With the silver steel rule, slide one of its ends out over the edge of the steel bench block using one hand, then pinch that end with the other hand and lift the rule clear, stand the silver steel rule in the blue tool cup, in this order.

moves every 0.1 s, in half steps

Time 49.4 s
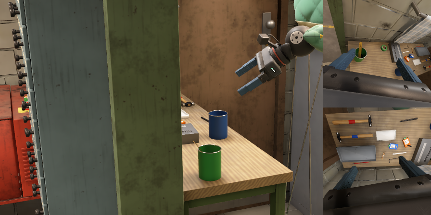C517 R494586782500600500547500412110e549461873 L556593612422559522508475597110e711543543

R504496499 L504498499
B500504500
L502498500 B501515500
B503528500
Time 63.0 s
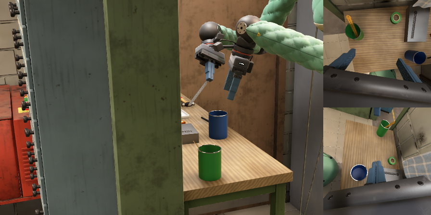C517 R542608692493569428418455465000e615599834 L551608636470595500503500600110e655576547

R524482477501516467500
R526486477501514467500
R524488475501514469500
R526494475501514467500
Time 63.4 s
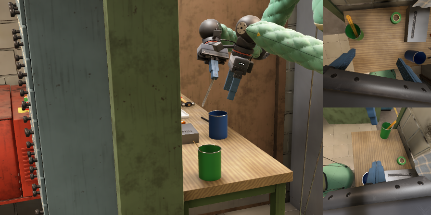C517 R546606687501571429406476475000e613604827 L551608636470595500503500600110e655576547

R527496473499514467500
R524500475498514471500
R521502478501512476500
R518502484502508482500
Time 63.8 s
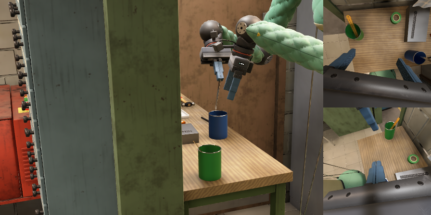C517 R551607682509570429401496484000e614609820 L551608636470595500503500600110e655576547

R513500489501504488500
R505498495499502496500
hold
hold
hold
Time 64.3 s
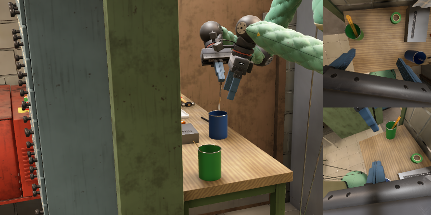C517 R551607681510569429401500485000e614610818 L551608636470595500503500600110e655576547

hold
hold
L504498499
R502498500
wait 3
R504502501
R503508503
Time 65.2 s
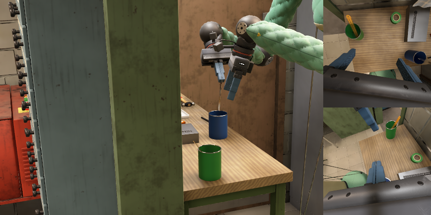C517 R551608681510569429401500485000e615610818 L552608636470595500503500600110e655576547

R503520507500502500500
R502534509
R504546511
R503554515
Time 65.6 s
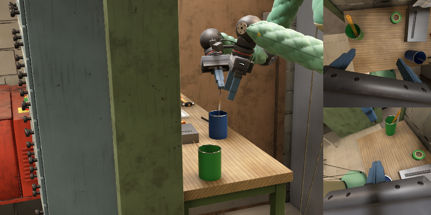C517 R551616683510569429401500486000e619610820 L552608636470595501503500600110e655576547

R500560516
R501560515
R501554513
R501548513
